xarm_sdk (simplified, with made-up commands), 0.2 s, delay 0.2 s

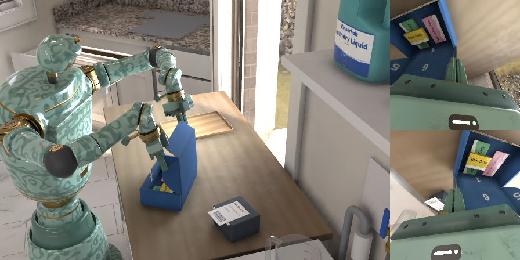R 548 -130 192, 25 10 -96, -45 89 -2, 2. L 543 126 193, 27 -12 -96, 46 89 2, 2. Base. Camera 1029 -1331 1057, -26 83 -49, 96 28 -3
right.set_servo_cartesian([547.7, -130.5, 192.0, -178.5, 15.8, -152.8])
right.set_gripper_position(15)
left.set_servo_cartesian([542.7, 125.7, 192.9, 178.7, 16.9, 152.3])
left.set_gripper_position(14)
base.move(0.0, 0.0, 0.0)

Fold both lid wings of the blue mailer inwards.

right.set_servo_cartesian([516.7, -105.5, 171.7, -178.7, 29.2, -180.9])
right.set_gripper_position(3)
left.set_servo_cartesian([512.2, 102.8, 173.6, 180.5, 30.1, 181.4])
left.set_gripper_position(3)
base.move(0.1, 0.1, 0.0)
